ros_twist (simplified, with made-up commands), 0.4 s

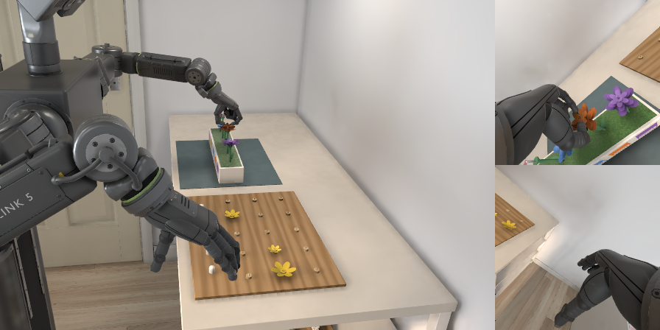R 360 -439 286, 0 0 -100, 100 0 0, 81, tips 13 -10 103, 18 89 104, 3 90 105, -11 90 102, -24 88 86. L 448 455 156, -1 0 -100, -100 -10 1, 11, tips 15 -23 90, 15 -54 92, 5 -37 55, -8 -35 50, -18 -34 45. Base. Camera 376 -924 661, 9 90 -42, 100 -8 4

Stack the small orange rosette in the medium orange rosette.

right_twist: {linear: {x: 0.000, y: 0.000, z: 0.000}, angular: {x: 0.00, y: 0.00, z: 0.00}}
right_gripper: {position: 0.081}
right_thumb: {thumb_x: 0.000, thumb_y: 0.000, thumb_z: 0.000}
right_index: {index_x: 0.000, index_y: 0.000, index_z: 0.000}
right_middle: {middle_x: 0.000, middle_y: 0.000, middle_z: 0.000}
right_ring: {ring_x: 0.000, ring_y: 0.000, ring_z: 0.000}
right_little: {little_x: 0.000, little_y: 0.000, little_z: 0.000}
left_twist: {linear: {x: -0.001, y: -0.001, z: -0.013}, angular: {x: 0.00, y: 0.00, z: 0.00}}
left_gripper: {position: 0.000}
left_thumb: {thumb_x: 0.000, thumb_y: 0.000, thumb_z: 0.000}
left_index: {index_x: 0.000, index_y: 0.000, index_z: 0.000}
left_middle: {middle_x: 0.000, middle_y: 0.000, middle_z: 0.000}
left_ring: {ring_x: 0.000, ring_y: 0.000, ring_z: 0.000}
left_little: {little_x: 0.000, little_y: 0.000, little_z: 0.000}
cmd_vel: {linear: {x: 0.000, y: 0.000}, angular: {z: 0.000}}
